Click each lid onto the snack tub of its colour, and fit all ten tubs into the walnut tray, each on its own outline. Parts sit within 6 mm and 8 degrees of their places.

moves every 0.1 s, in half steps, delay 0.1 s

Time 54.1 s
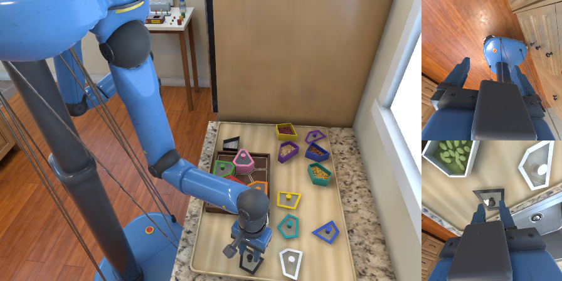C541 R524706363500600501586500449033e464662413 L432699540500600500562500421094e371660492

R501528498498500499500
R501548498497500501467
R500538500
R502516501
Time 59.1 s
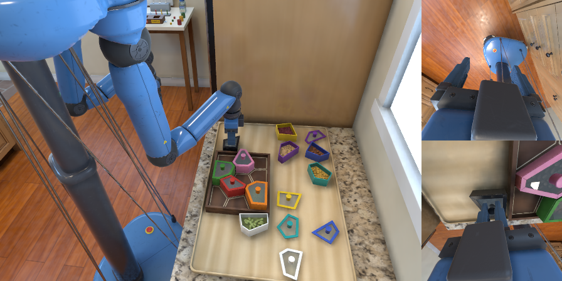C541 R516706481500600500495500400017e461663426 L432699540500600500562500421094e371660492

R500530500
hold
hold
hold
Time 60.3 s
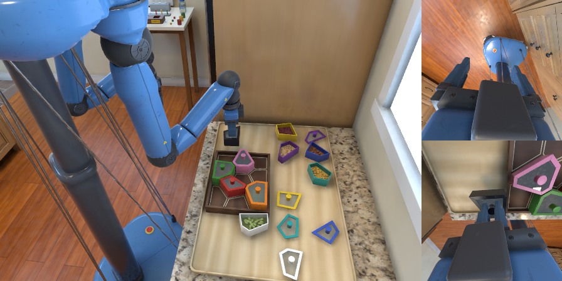C541 R518689479508599507509507401016e459663424 L432699540500600500562500421094e371660492

R539472457494424483500
R545490458486418486500
R546498460483416489500
R544500460482416491500
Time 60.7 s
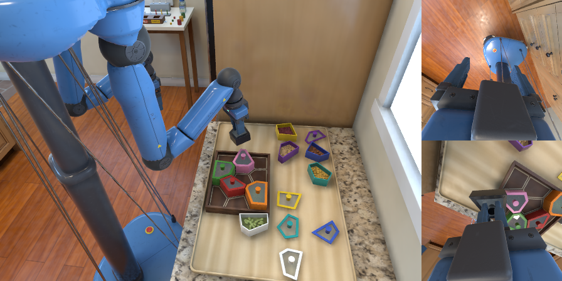C541 R527683468515598510568497427016e459663423 L432699540500600500562500421094e371660492

R543500457484416491500
R540508458483418493500
R539516462484424498500
R530522473486442503500
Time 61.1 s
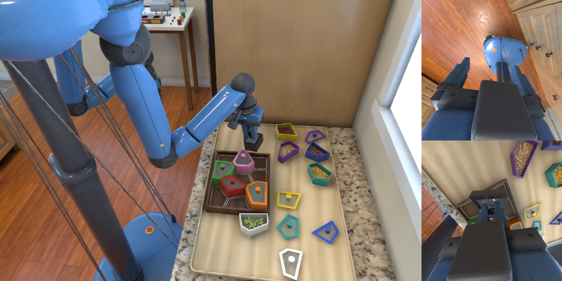C541 R537685459513599507597488481016e464662425 L432699540500600500562500421094e371660492

R521524485489464506500
R511516494494484504500
hold
hold
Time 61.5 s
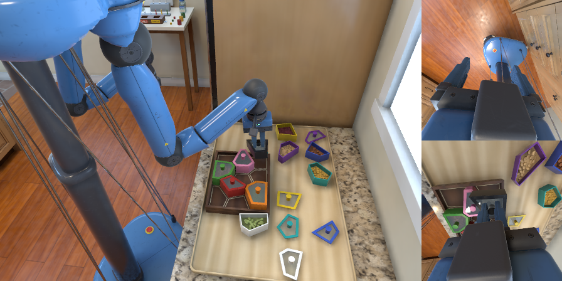C541 R540689457509599504600491498016e467662426 L432699540500600500562500421094e371660492

hold
hold
hold
R500500500500498500500
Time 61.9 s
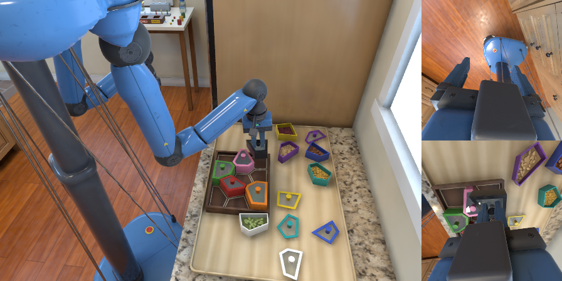C541 R539688457510599504600491498016e467662426 L432699540500600500562500421094e371660492

R500504500499498502500
R502510501499500504500
R504518500498500506500
R506530500496500511500
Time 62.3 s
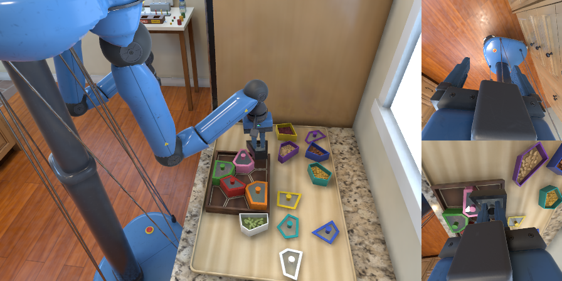C541 R540690457507600503600493498016e468662426 L432699540500600500562500421094e371660492

R506538502496500511500
R504542501497500507500
R500536500499500504500
R498522499499500502500
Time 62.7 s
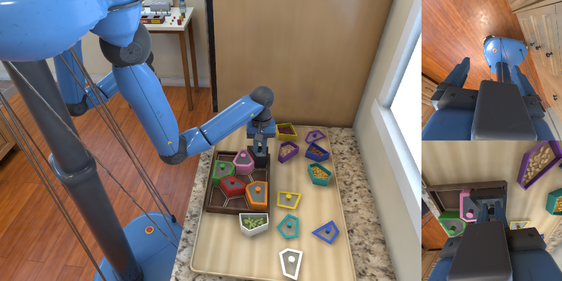C541 R541699457500600500600500499016e470662427 L432699540500600500562500421094e371660492

R498512499500500500510
R498506499500500500504
R500502500
hold
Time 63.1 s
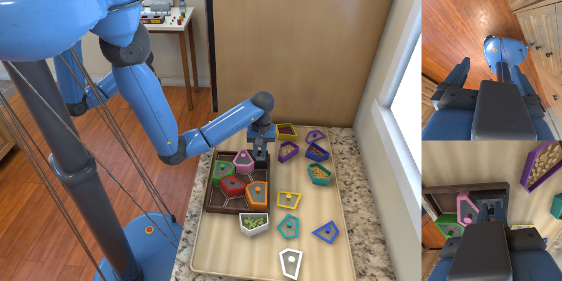C541 R541702457500600500600500499016e469662427 L432699540500600500562500421094e371660492

hold
hold
hold
hold
R500492500500500500513
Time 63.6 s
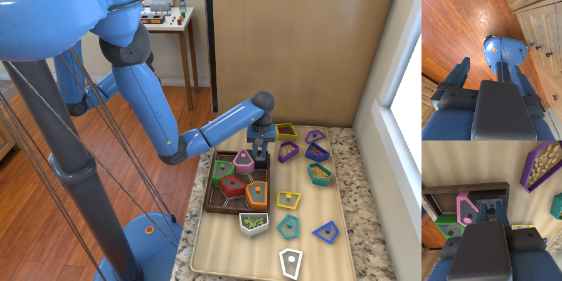C541 R541702457500600500600500499020e469662427 L432699540500600500562500421094e371660492

R500482500
R500472500
R501468496501502498500
R511476478501506496500
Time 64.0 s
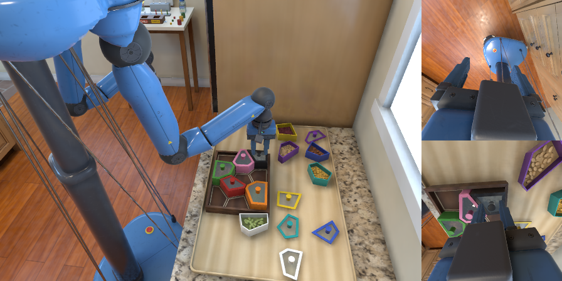C541 R541696457501600500600499497033e470661427 L432699540500600500562500421094e371660492

R521488459501512498500
R534498432500522500500
R545506410499528502500
R549518399499530504500
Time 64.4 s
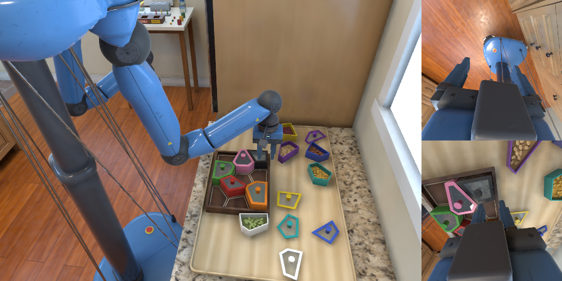C541 R549696440500600501598500480033e473661425 L432699540500600500562500421094e371660492

R550530397499530502500
R548536401498528499500
R543538409498524499500
R532532435498518499500
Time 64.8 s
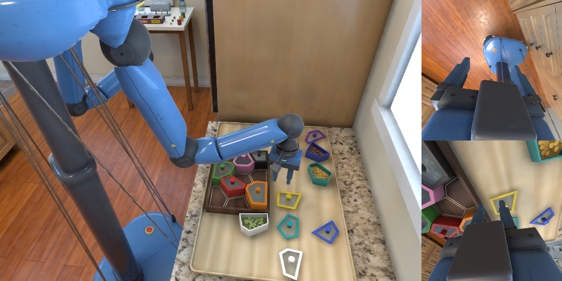C541 R559703421500600501593501463033e480659421 L432699540500600500562500421094e371660492

R520522461498510499500
R509510482
R502502494
hold
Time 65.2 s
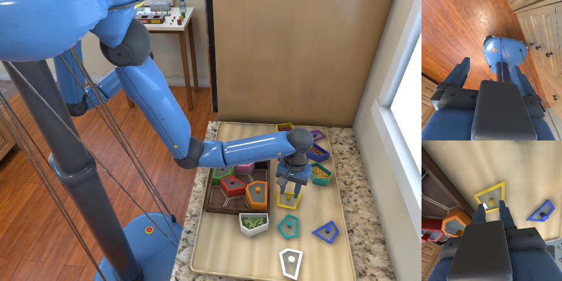C541 R562706416500600500591500459033e483659420 L432699540500600500562500421094e371660492

hold
R499526502500502500500
R500550500500502500467
R500540500
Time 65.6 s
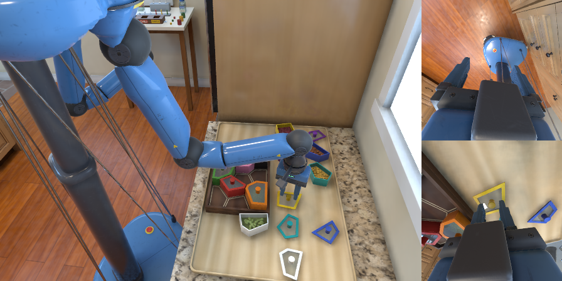C541 R561711416500600500591500458033e482659420 L432699540500600500562500421094e371660492

R500518500
hold
hold
hold
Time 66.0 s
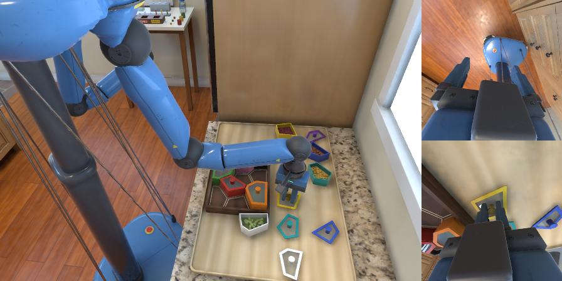C541 R562714416500600500591500458017e482659420 L432699540500600500562500421094e371660492

hold
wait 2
R499490502
R501480509500504500500
R503468529500512500500
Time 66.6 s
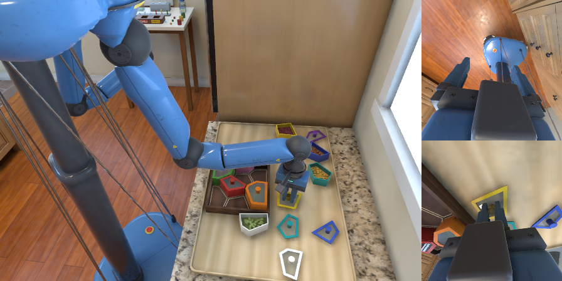C541 R562712417500600500591500457016e482659420 L432699540500600500562500421094e371660492

R509460553500524500500
R514456583500538500500
R519456604500546500500
R519466615502552501500
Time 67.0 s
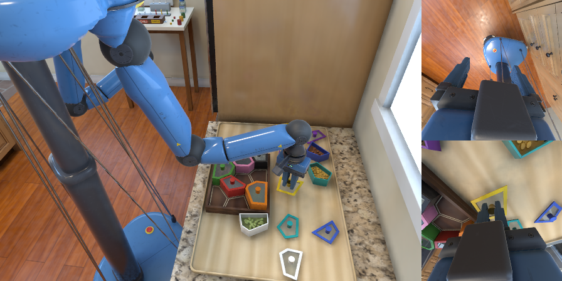C541 R564704431500600499579499438016e486658425 L432699540500600500562500421094e371660492

R520478618502554501500
R520488616502556501500
R519496615500558500500
R519498615501558498500
